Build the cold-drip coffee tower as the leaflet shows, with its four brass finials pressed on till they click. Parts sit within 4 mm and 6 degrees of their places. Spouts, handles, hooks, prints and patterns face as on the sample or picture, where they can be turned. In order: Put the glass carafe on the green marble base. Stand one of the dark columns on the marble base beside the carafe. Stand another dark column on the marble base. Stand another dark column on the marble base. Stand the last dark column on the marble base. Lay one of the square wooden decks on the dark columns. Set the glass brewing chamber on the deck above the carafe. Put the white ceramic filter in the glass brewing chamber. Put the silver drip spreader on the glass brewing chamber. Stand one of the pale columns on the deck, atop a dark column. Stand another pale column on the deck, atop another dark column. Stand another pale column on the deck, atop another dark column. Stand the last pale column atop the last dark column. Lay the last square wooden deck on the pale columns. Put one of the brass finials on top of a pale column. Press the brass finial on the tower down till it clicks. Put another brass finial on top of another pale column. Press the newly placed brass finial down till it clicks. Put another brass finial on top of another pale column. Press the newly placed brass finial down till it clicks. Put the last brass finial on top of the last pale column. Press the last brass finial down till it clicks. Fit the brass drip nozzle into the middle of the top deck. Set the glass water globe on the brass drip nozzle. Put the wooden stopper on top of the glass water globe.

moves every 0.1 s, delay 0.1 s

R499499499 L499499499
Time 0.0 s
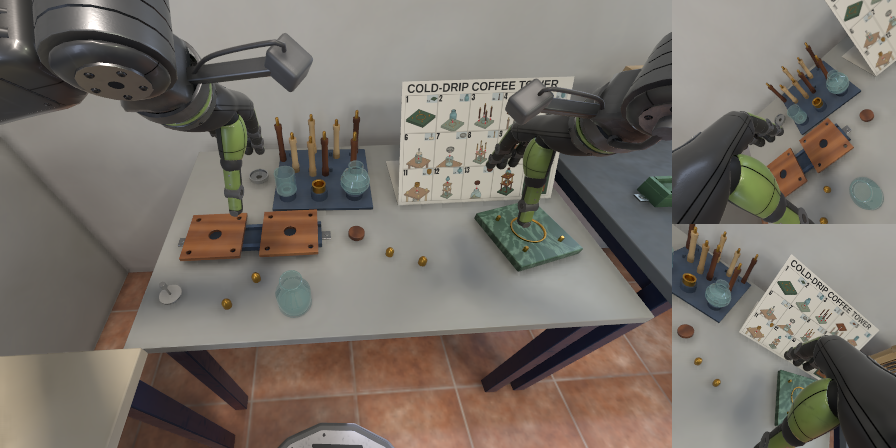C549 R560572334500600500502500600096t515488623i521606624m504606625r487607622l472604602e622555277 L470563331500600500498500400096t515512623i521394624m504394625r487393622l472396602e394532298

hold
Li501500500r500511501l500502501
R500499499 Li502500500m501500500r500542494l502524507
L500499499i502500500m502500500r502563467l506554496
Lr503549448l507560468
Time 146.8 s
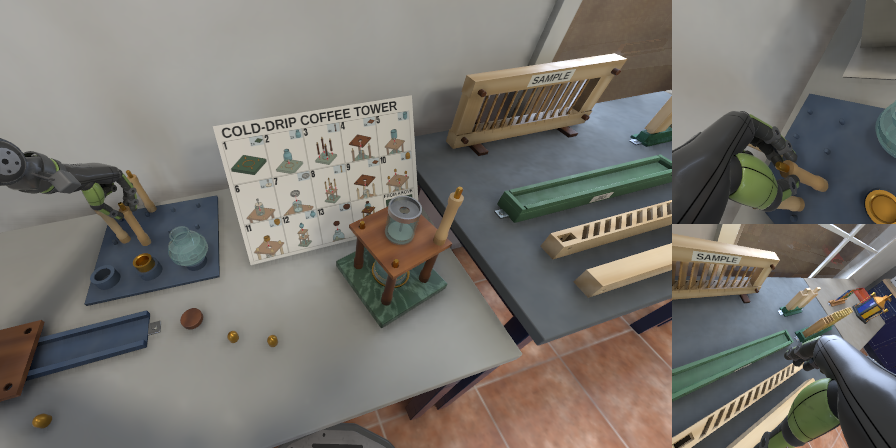C549 R631551355500600500566500575096t515488623i521606624m504606625r487607622l472604602e623547275 L388615364501600500469500405012t515466624i524440626m506439625r490460562l479460556e370554267

L503476499r500500497l500500498
L507466499500501500500
L516462499500502500500t502481493m500509496r500499497l500500498
L528462498500503501500
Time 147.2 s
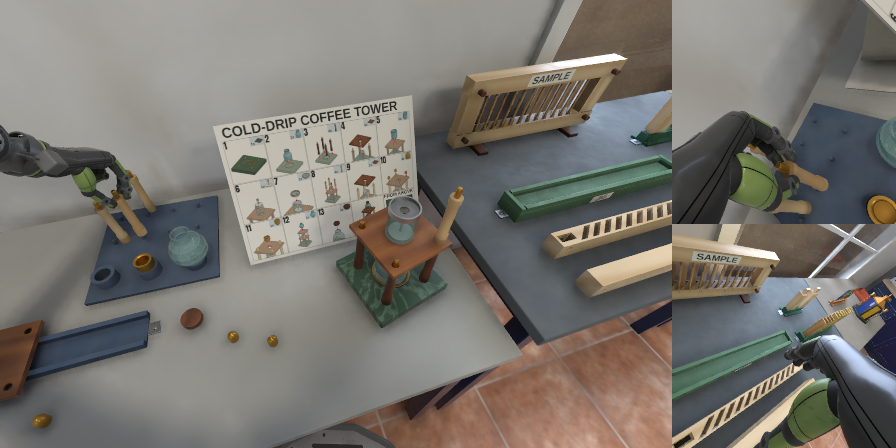C549 R631551355500600500566500575096t515488623i521606624m504606625r487607622l472604602e623547275 L392602364501600500468500405012t515467624i524440625m506440625r490460559l479460554e370552267

Re500500499 L540467497500504500500e503489507
L547474497500505500500r499499498l500499498
L550481497500505500500
L552485497500506500500
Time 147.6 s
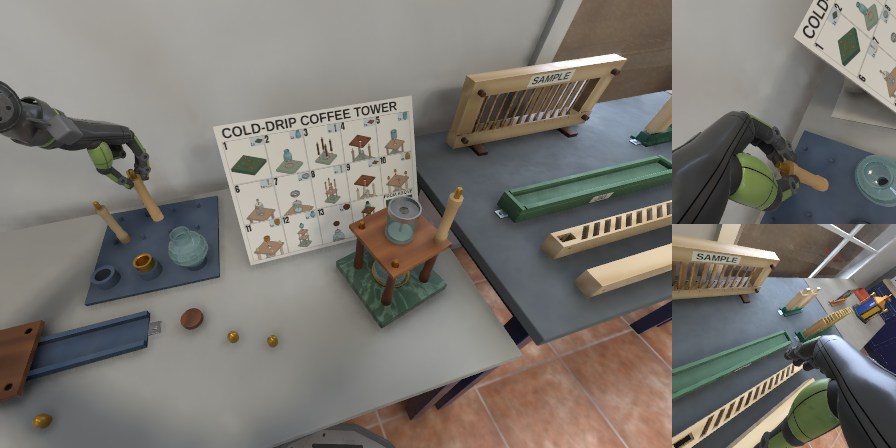C549 R631551355500600500566500575096t515488623i521606624m504606625r487607622l472604602e623547275 L410591363500600500462500408012t516467624i524440625m506440625r490459556l478459551e371548271

L552486497500506500500r500498499l500499499
L552486497500506500500e512493522
L552486497500506499500e514489523
L552486497500506499500
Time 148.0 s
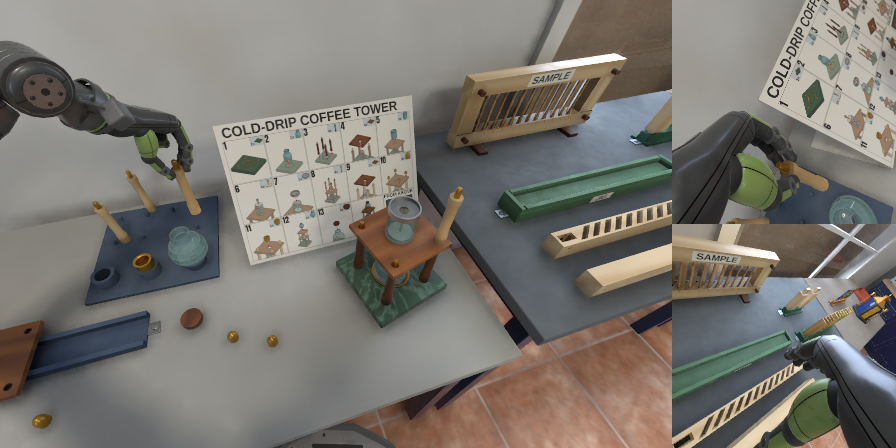C549 R631551355500600500566500575096t515488623i521606624m504606625r487607622l472604602e623547275 L433585362500600500454500411012t516467624i524440625m506440625r490457555l478458551e376545280

L552486497500506500500
L552486497500506500500
L552486497500506499500
L551486497500506499500
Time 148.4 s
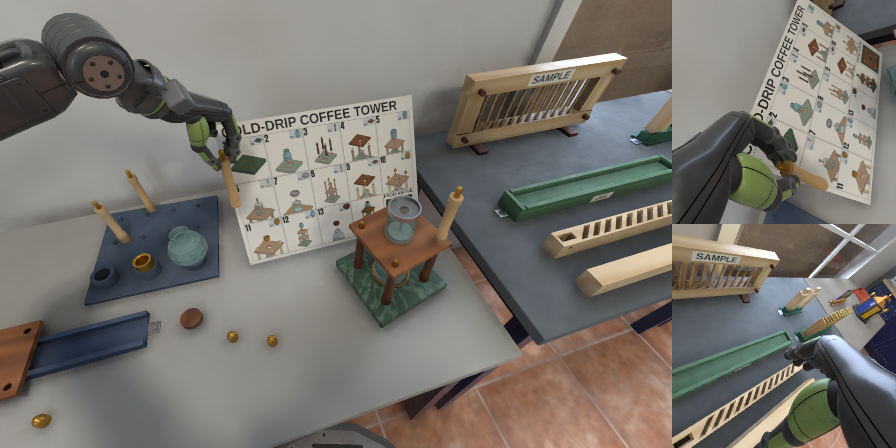C549 R631551355500600500566500575096t515488623i521606624m504606625r487607622l472604602e623547275 L456580361500600500446500416012t516466624i524440625m506440625r490457555l478458551e384541291

L551486497500506500500e528488526
L552486497500506500500e531485525
L552486497501506500500
L551486497501506500500
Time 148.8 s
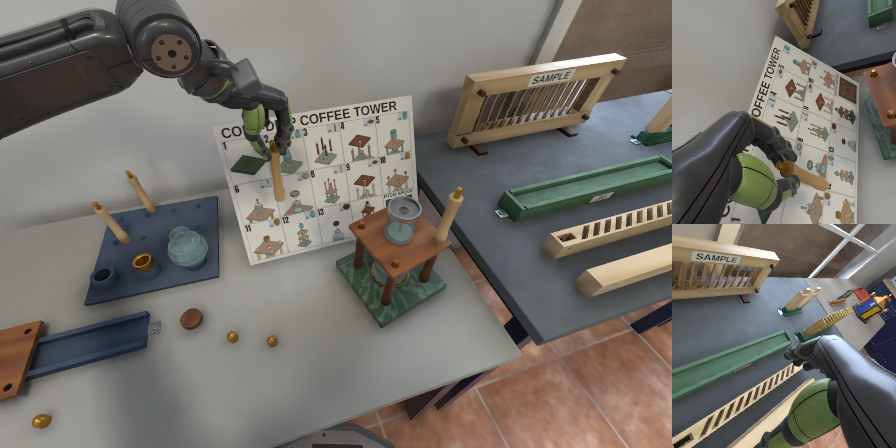C549 R631551355500600500566500575096t515488623i521606624m504606625r487607622l472604602e623547274 L478574360500600500439500421012t516466624i524440625m506440625r490457555l478458551e397536302

L551485497500506499500
L551486497500505499500
L550486497500505500500e541488516
L550486496501506500500e544487514
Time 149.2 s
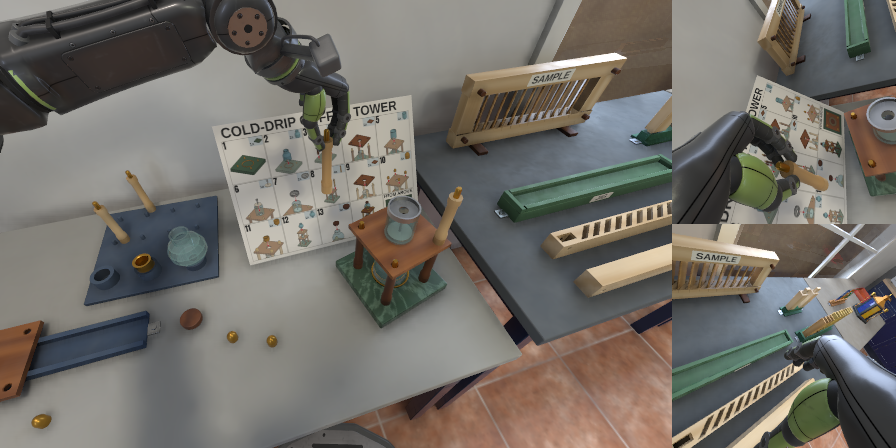C549 R631551355500600500566500575096t515488623i521606624m504606625r487607622l472604602e623547274 L501569359500600499432500426012t516466624i524440625m506440625r490457555l478458551e414532310

L551486496501506499500e545490512
L551486497500505499500e547492510
L549492498500504500500
L545502497501503500500
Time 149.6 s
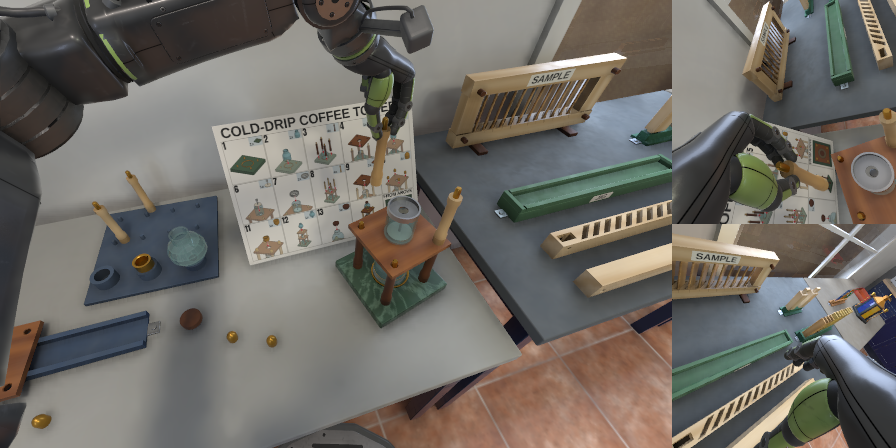C549 R631551355500600500566500575096t515488623i521606624m504606625r487607622l472604602e622547274 L523564358500600499427500432012t516466624i524440625m506440625r490457555l478458551e434528314

L534512497501502499500t501482494
L517517498
L504514499
L498506499
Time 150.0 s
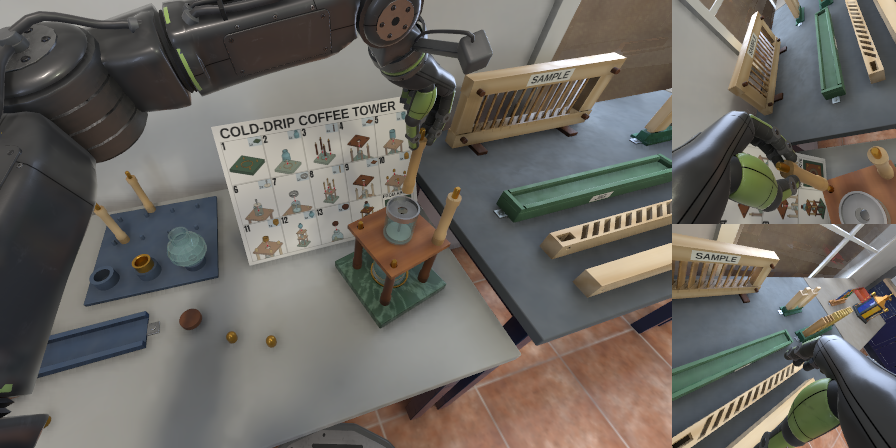C549 R631551355500600500566500575096t515488623i521606624m504606625r487607622l472604602e622547274 L532570358500600500426500433012t515467624i524440625m506440625r490457555l478458551e441531316

L498500499
hold
hold
L498504499
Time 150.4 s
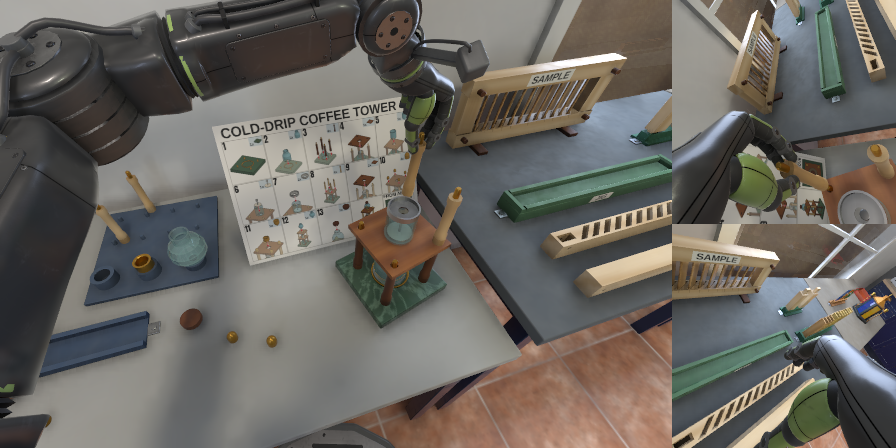C549 R631551355500600500566500575096t515488623i521606624m504606625r487607622l472604602e622547274 L532571358501600500426501433012t515467624i524440625m506440625r490457555l478458551e441532316

L496509499501500499500
L496512499
L496512499e498505501
L498510498e499503500
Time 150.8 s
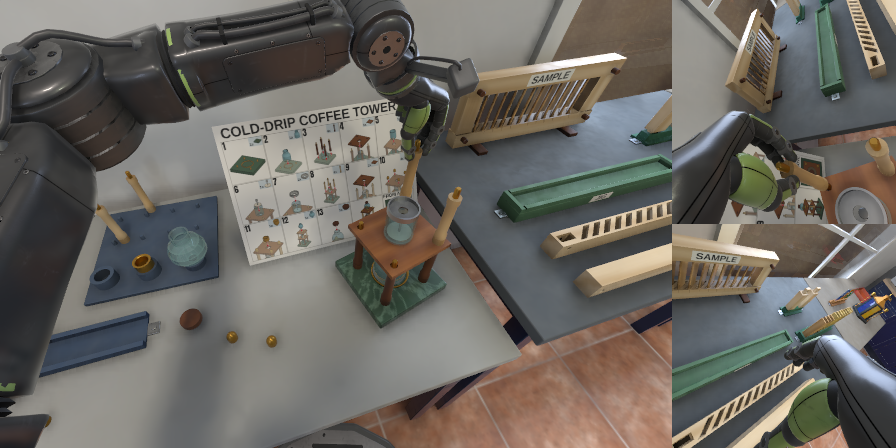C549 R631551355500600500566500575096t515488623i521606624m504606625r487607622l472604602e622547274 L531576358501600501426502433012t515467624i524440625m506440625r490457555l478458551e439534316

L499507499e500503500
L499507499e501504501
L499508499e501504501
L499508499
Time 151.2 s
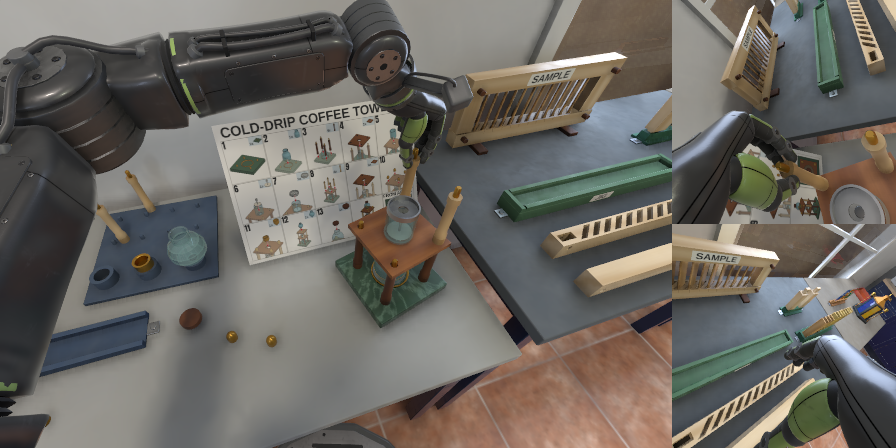C549 R631551355500600500566500575096t515488623i521606624m504606625r487607622l472604602e622547275 L531579358502600501426502433012t515467624i524440625m506440625r490457555l478458551e439535316

L499508499
hold
hold
hold
L498501499t501486495i498508497m500506497
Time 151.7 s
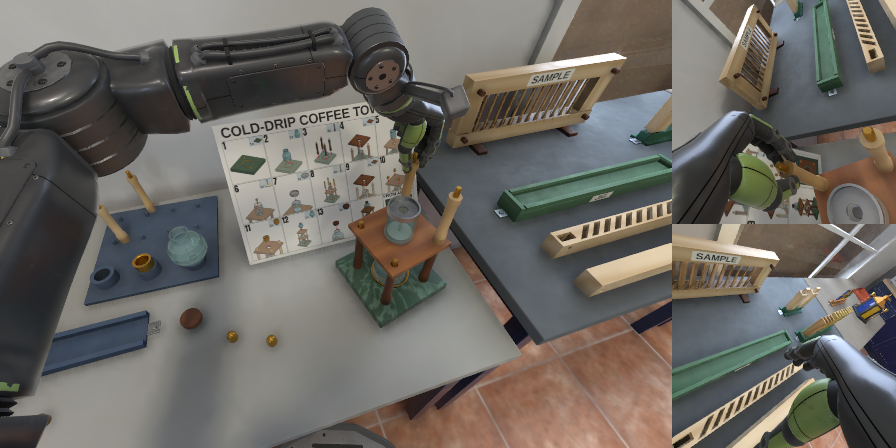C549 R631551355500600500566500575096t515488623i521606624m504606625r487607622l472604602e622547275 L532580358502600501426502433012t515467624i524440625m506440625r490457555l478458551e439536317

L498499499t500495499i499503499m500502499
L499498499t500501500i500499500m500499500
L499496499t500503500i500497500m500497500
L498489498t500504500i500495500m500495500
L498481498t500507500i500491500m500492500r500502504l500502504
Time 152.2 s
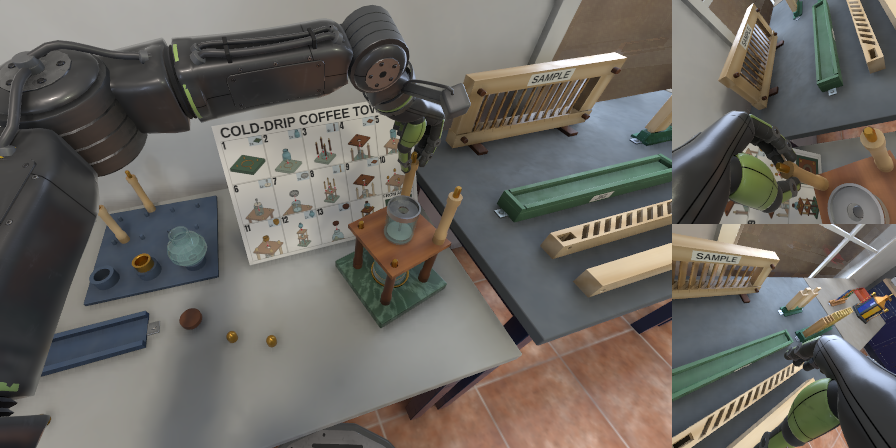C549 R631551355500600500566500575096t515488623i521606624m504606625r487607622l472604602e622547274 L531579358501600501426502433018t515470624i524438625m506437625r490457555l478458551e439535316

L498475499i500494500m500494500l500501503
L496474499t500503500r500502507l501502506
L482475499r500500504l501500503
L466479501500498500500r500500502l500500503e473489494
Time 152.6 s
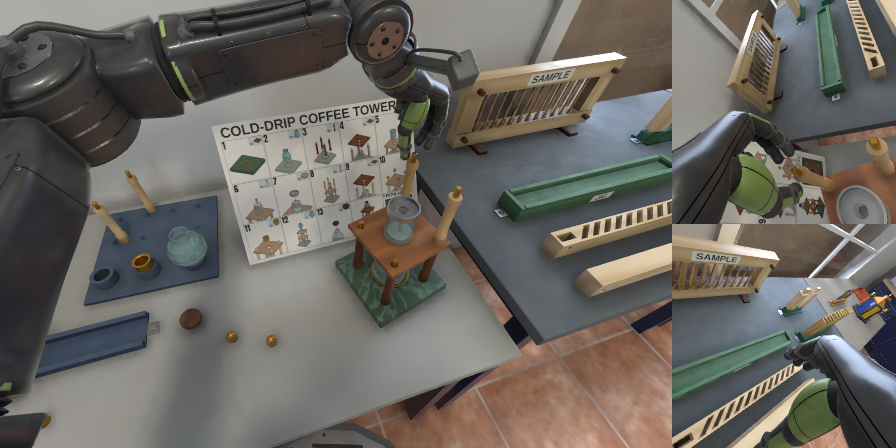C549 R631551355500600500566500575096t515488623i521606624m504606625r487607622l472604602e622547274 L530570358501600501426502433030t515476624i524431625m506430625r490459562l478460556e437531315

L453490501500497499500r500500502l500500502
L447502501500496500500
L445510501499495500500r500500502
L446510502499495500500r500500502l501500501
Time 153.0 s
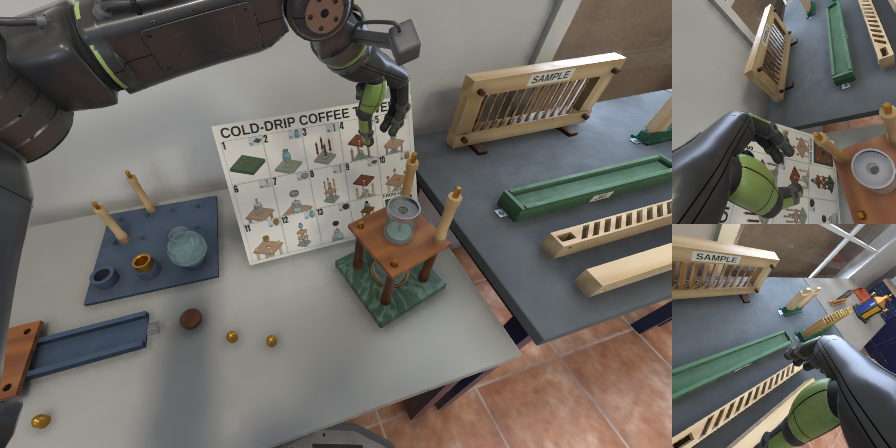C549 R631551355500600500566500575096t515488623i521606624m504606625r487607622l472604602e622547275 L513567358502600501428502430030t515476624i524431625m506430625r490459564l478460558e423530313

L446510502500495500500e458507484
L446510501500494501500
L446510501500494501500l500501501
L446511501499495500500
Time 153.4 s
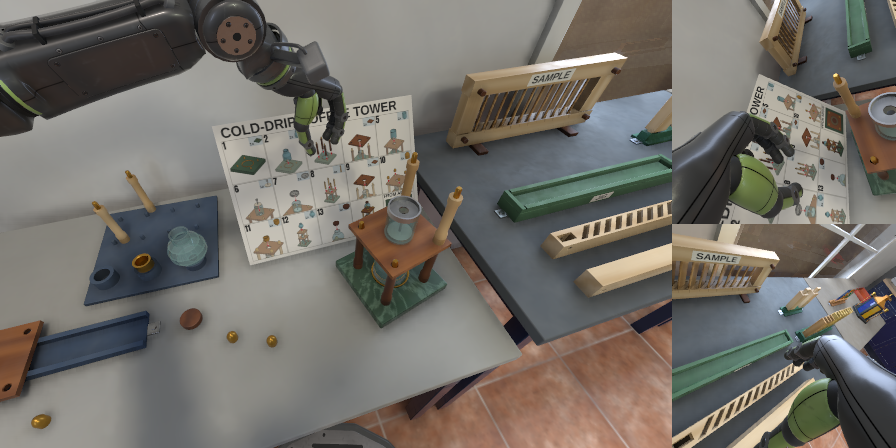C549 R631551355500600500566500575096t515488623i521606624m504606625r487607622l472604602e623547274 L487572360501600501435502424030t515476624i524431625m506430625r490459566l479460559e401535304

L445510502499495500500
L445510502500494500500e470507476
L446510502500494500500
L446509501500494501500
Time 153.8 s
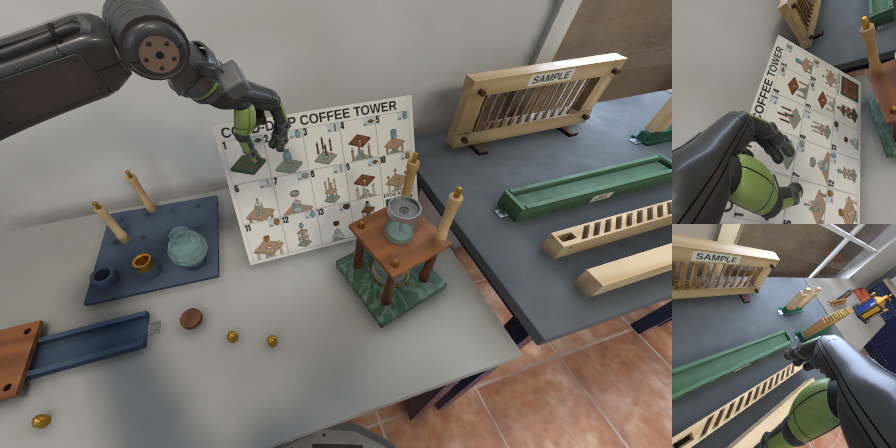C549 R631551355500600500566500575096t515488623i521606624m504606625r487607622l472604602e623547274 L464577361502600501442502419030t515476624i524431625m506430625r490459566l478461560e387539293

L446510501500494501500
L446510502500494500500
L446510502499494500500
L446510502500495500500
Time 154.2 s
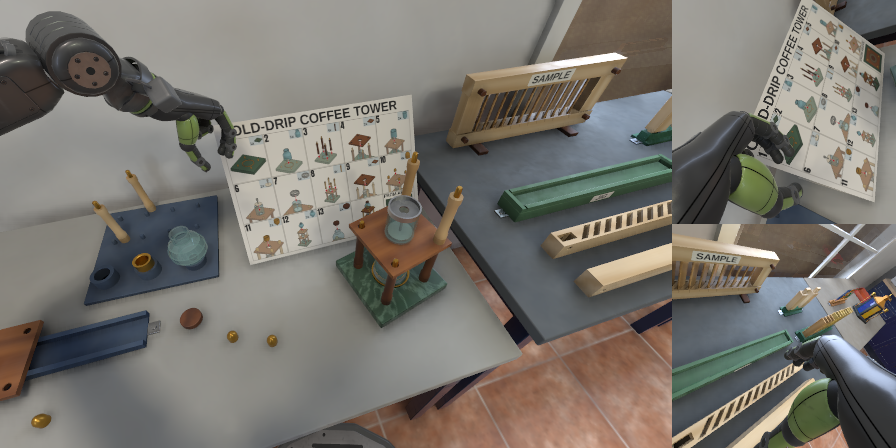C549 R631551355500600500566500575096t515488623i521606624m504606625r487607622l472604602e623547275 L441581362501600501449501414030t515476624i524431625m506430625r490459566l478461560e378544282

L446510502500495500500e486504477
L446510502500494501500
L446509502500494501500
L446510502500494500500
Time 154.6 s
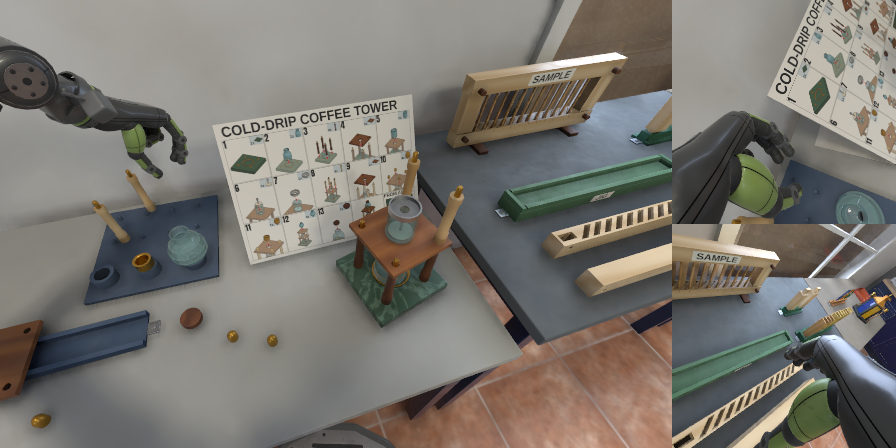C549 R631550355500600500566500575096t515488623i521606624m504606625r487607622l472604602e623546275 L418586364500600501457501410030t515476624i524431625m506430625r490459566l478461560e372546273

L446510502500494500500
L446510501500494500500
L446511501500495501500
L448512502500495501500
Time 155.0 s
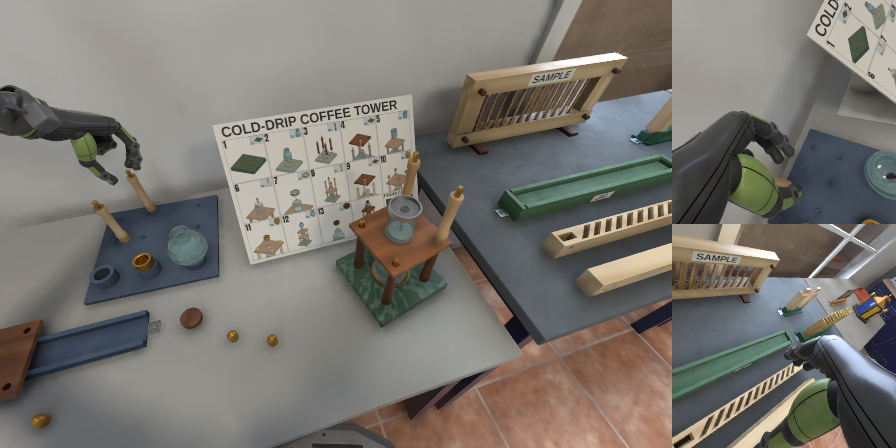C549 R631550355500600500566500575096t515488623i521606624m504606625r487607622l472604602e623547275 L395591365501600500465501406030t515476624i524431625m506430625r490459566l478461560e370549268

L454518502e500503499
L462525501500498500500e500503501
L477526500
L491521500
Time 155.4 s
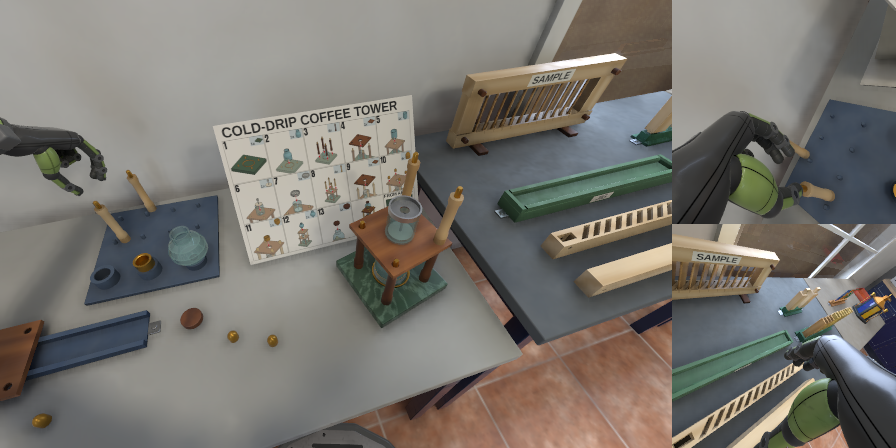C549 R631551355500600500566500575096t515488623i521606624m504606625r487607622l472604602e623547275 L376600366501600500469500405030t515476624i524431625m506430625r490459566l478461560e370551268

L499511499
L500503499
hold
hold
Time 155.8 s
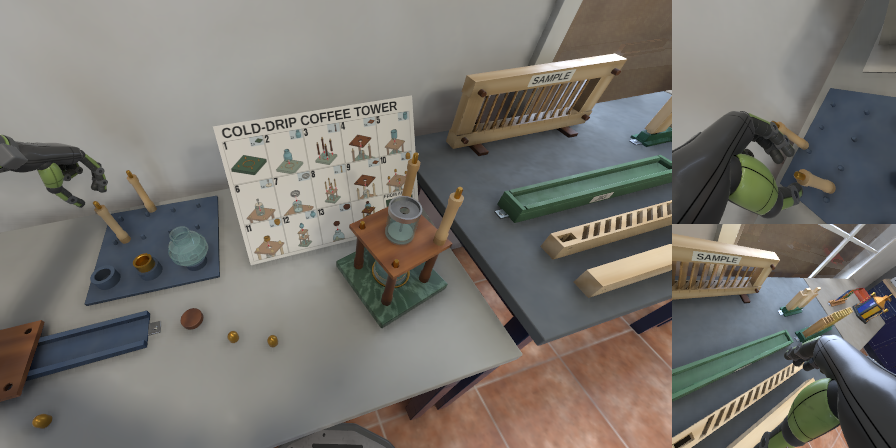C549 R631551355500600500566500575096t515488623i521606624m504606625r487607622l472604602e623547275 L375605366500600500469500405030t515476624i524431625m506430625r490459566l478461560e370552268

L500504499
L500511498
L499517498
L499518498
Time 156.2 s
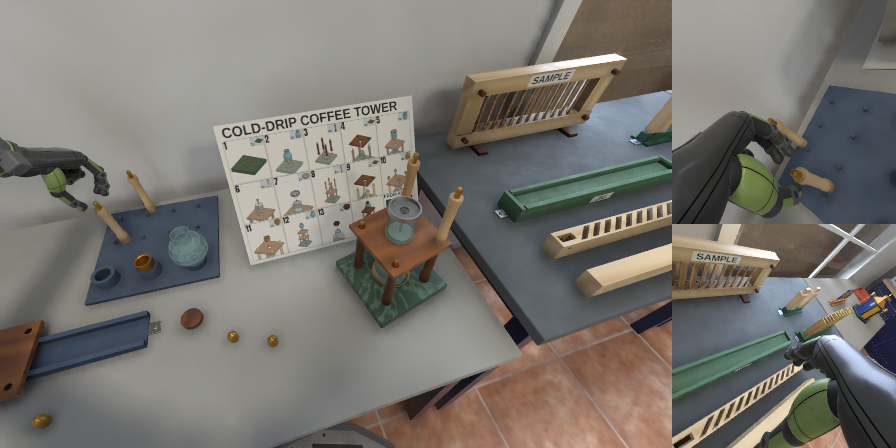C549 R631551355500600500566500575096t515488623i521606624m504606625r487607622l472604602e623547275 L375609365500600500469500405030t515476624i524431625m506430625r490459566l478461560e370553268

L500515499
L500511499
L500506499
hold
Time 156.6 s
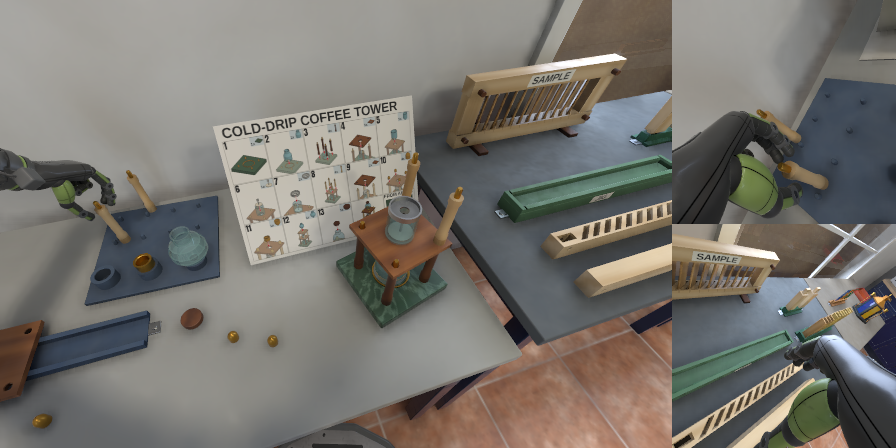C549 R631551355500600500566500575096t515488623i521606624m504606625r487607622l472604602e623547275 L375615365501600500469500405030t515476624i524431625m506430625r490459566l478461560e370555268

hold
hold
L501498500t500489500i500511500m500511500
L502498500t500495499i499502500m500501500l500500499
Lt500497500i499503500m500503500l501500500
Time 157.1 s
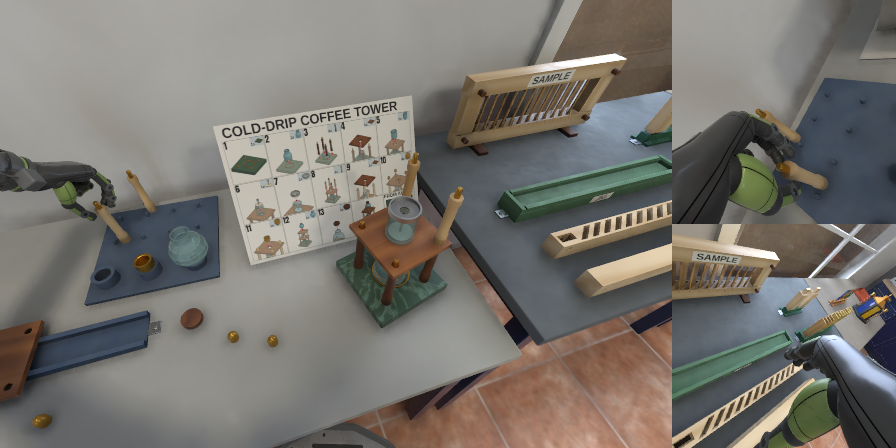C549 R631551355500600500566500575096t515488623i521606624m504606625r487607622l472604602e623547275 L375615365500600500469500405018t515469624i524437625m506436625r490459566l478461560e370555269

Lt500496500i500505500m500505500
L500499499t500497500i500505500m500504500
Lt500496500i500504500m500505500
Lt500493498i499502499m500502499l500500499
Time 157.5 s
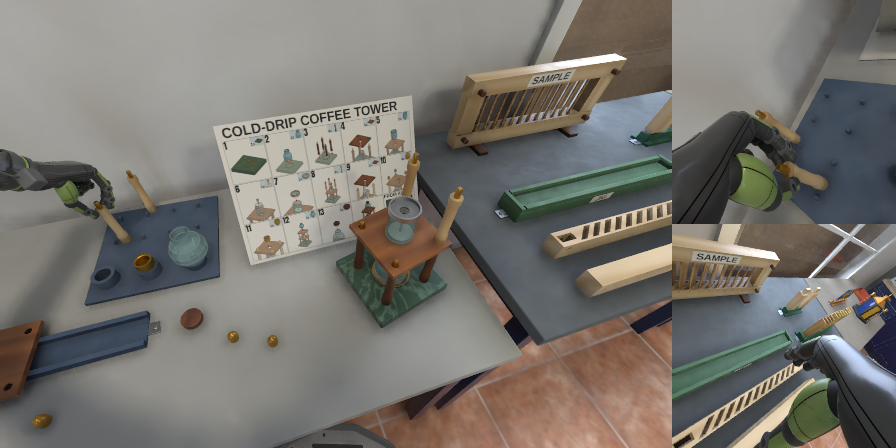C549 R631551355500600500566500575096t515488623i521606624m504606625r487607622l472604602e623547275 L376615365500600500469500405015t515469625i524439626m506438626r490459566l479461560e370555269

Lt501486495i499506497m500506497r500500497l500500498
Lt502480493i498509497m500508496l501500497
Li498509497r500500497
Li498510497m499509496r500500497l501500497
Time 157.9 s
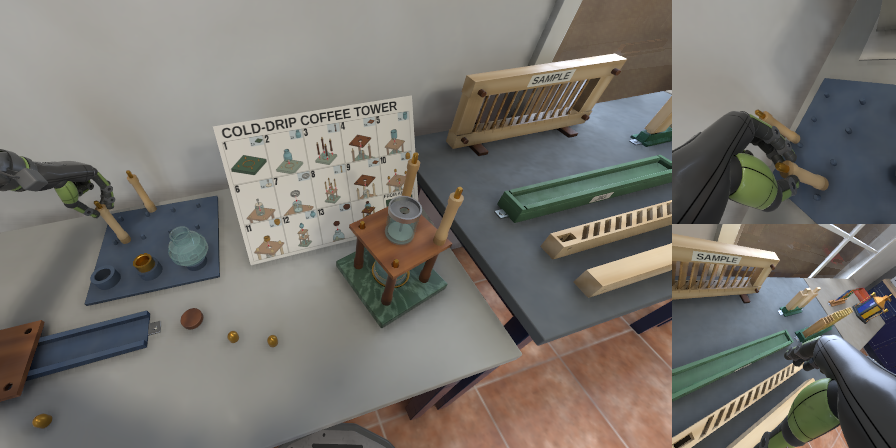C549 R631551355500600500566500575096t515488623i521606624m504606625r487607622l472604602e623547275 L375615365500600500469500405013t515466624i524439625m506438625r490459563l479461557e370555269

L500497499r500500497
L500490499r500500497l500500498
L501481499r500500497l500500498
L504469498
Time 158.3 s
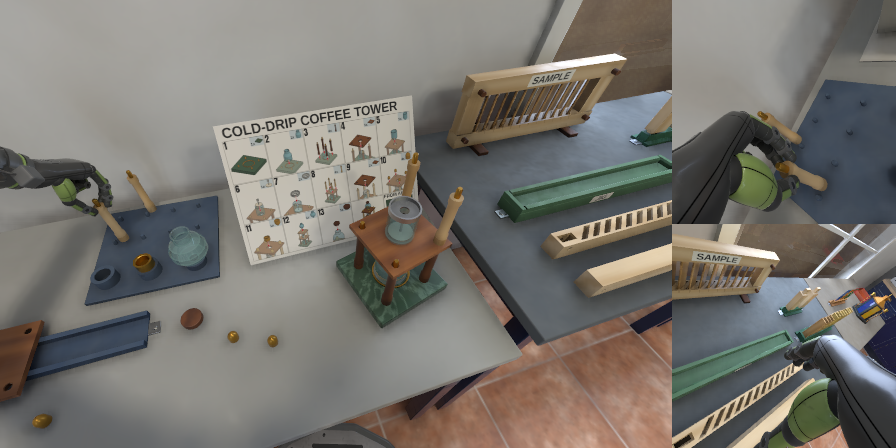C549 R631551355500600500566500575096t515488623i521606624m504606625r487607622l472604602e623547275 L376611365500600500469500405012t515466624i523439625m505439625r490460559l479461554e370554268

L508459497r500499498l500499498
L519454494500502500500
L530456491500504500500
L540463489500505500500r499499498l500499499e499490495
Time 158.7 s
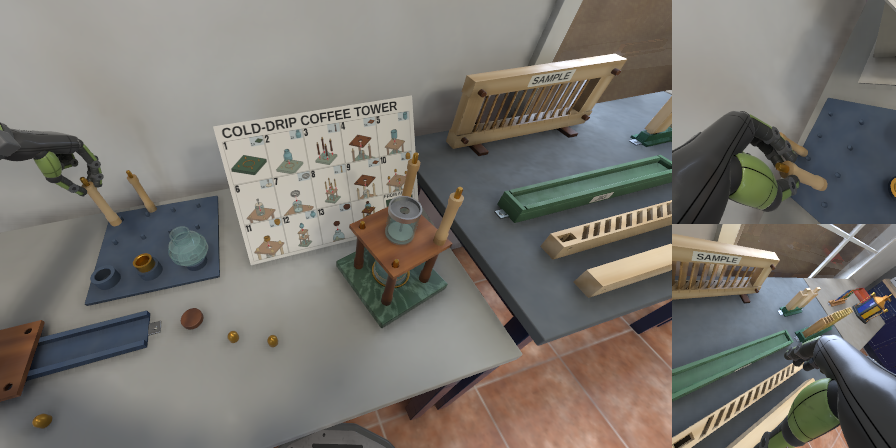C549 R631551355500600500566500575096t515488623i521606624m504606625r487607622l472604602e623547275 L383594363500600500466500406012t515466624i523440625m505439625r490459558l479460552e369551266

L546471486500505500500e499492496
L551480485500506500500e500494499
L553486484499506500500t501482494r500499499l500499499e501496502
L554489485500506500500e502496505
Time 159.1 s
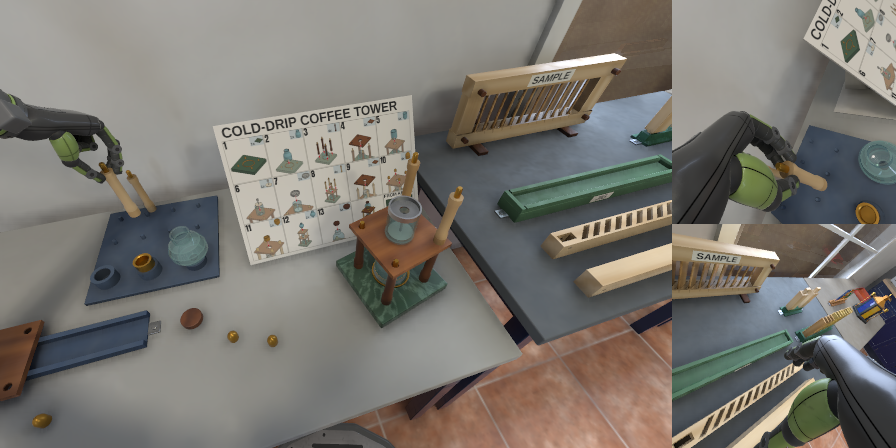C549 R631551355500600500566500575096t515488623i521606624m504606625r487607622l472604602e623547275 L404584358500600500459500409012t515466624i523440625m505439625r490458556l478459551e369547265

L554491485500506500500e503496508
L554491484500506499500e504495510
L554490484500506499500
L554491484499506500500
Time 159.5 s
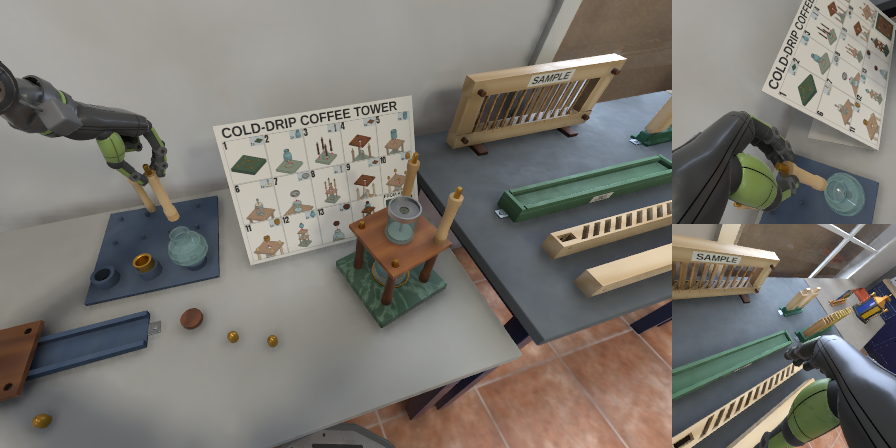C549 R631551355500600500566500575096t515488623i521606624m504606625r487607622l472604602e623547275 L427581351500600501451501413012t515466624i523440625m505439625r490457556l478458550e371545269

L554491485499506500500
L554491485500506499500
L554490484500506499500e515490525
L553491484500506500500e518488527
